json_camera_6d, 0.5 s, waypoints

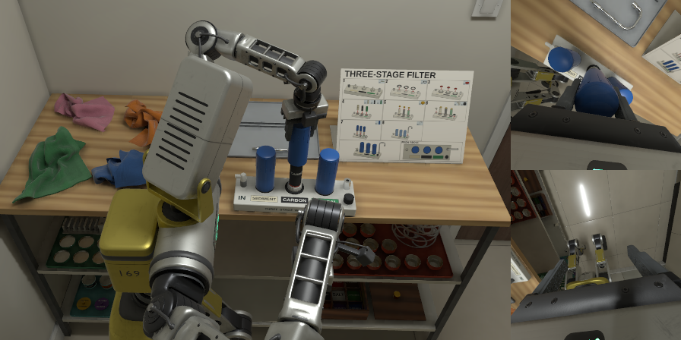R 111 232 954, -1 72 69, -1 69 -72, 110. L 121 -99 1328, -6 60 80, 96 -20 22, 56. Base. Camera 1938, 1 -72 -69
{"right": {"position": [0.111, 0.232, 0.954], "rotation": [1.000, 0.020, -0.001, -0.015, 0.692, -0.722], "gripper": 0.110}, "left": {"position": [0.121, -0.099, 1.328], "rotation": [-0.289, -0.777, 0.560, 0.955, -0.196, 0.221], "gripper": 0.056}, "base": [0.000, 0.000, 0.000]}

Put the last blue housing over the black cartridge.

{"right": {"position": [0.111, 0.232, 0.954], "rotation": [1.000, 0.020, -0.001, -0.015, 0.692, -0.722], "gripper": 0.110}, "left": {"position": [0.120, -0.045, 1.380], "rotation": [-0.294, -0.780, 0.552, 0.953, -0.196, 0.231], "gripper": 0.044}, "base": [0.000, 0.000, 0.000]}
